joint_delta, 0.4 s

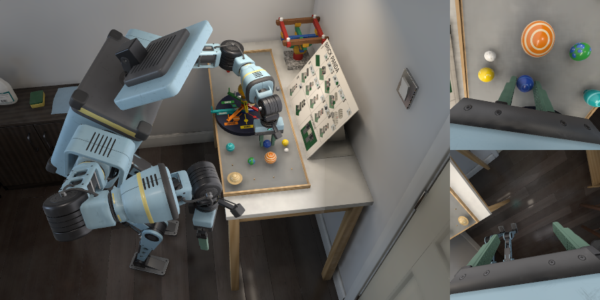R joints 12 124 32 102 123 -91 28, 445 -400 321, 0 0 -100, 0 -100 0, 110. L joints 107 32 -85 90 -101 88 -16, 552 160 34, 0 0 -100, -96 -28 0, 35. Torso joints 355. Base. Camera 606 -919 1299, -13 62 -77, 98 18 -3

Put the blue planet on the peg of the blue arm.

L505501503503505506501495 B500500500
